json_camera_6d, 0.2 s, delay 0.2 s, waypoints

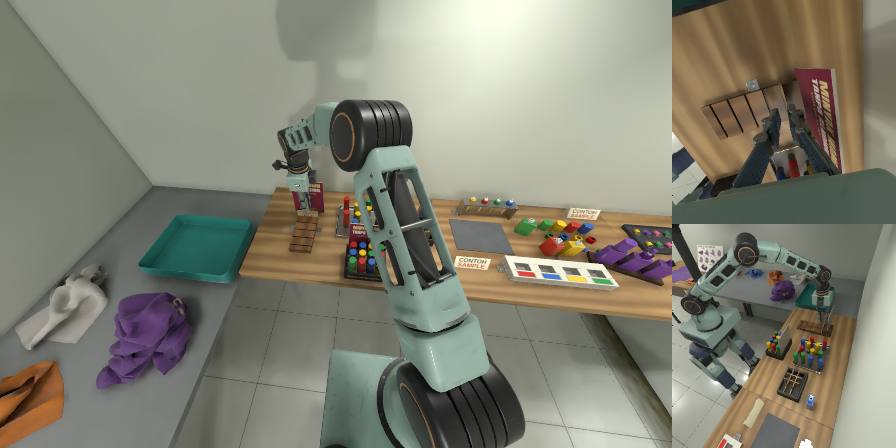R -112 -70 840, 2 58 82, 12 -81 57, 15. Base. Camera 679, 0 -65 -76
{"arm": {"position": [-0.112, -0.070, 0.840], "rotation": [-0.993, -0.089, 0.082, 0.120, -0.813, 0.570], "gripper": 0.015}, "base": [0.000, 0.000, 0.000]}

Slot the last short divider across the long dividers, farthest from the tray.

{"arm": {"position": [-0.113, -0.068, 0.841], "rotation": [-0.993, -0.094, 0.078, 0.122, -0.814, 0.568], "gripper": 0.014}, "base": [0.000, 0.000, 0.000]}
